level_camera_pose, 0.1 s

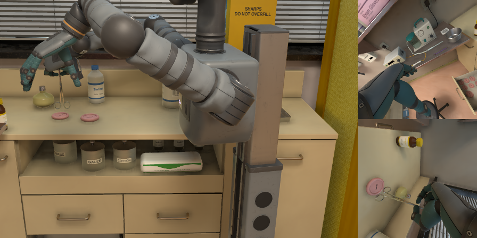R -432 406 1533, -7 61 79, -99 7 -15, 0, tips 19 35 107, 19 55 108, 6 45 63, -10 43 56, -22 42 51. L -305 292 1016, 0 100 0, 98 0 21, 96, tips 15 12 123, 21 -106 124, 4 -106 125, -13 -107 122, -28 -104 102. Camera 569, 1 35 94, 100 -2 0
R392602633493561579401507485000t500500500i500500500m500500500r500500500l500500500 L424573504500600500598500521096t500500500i500500500m500500500r500500500l500500500

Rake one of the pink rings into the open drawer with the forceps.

R388603641489560579402507481000t500507496i501495497
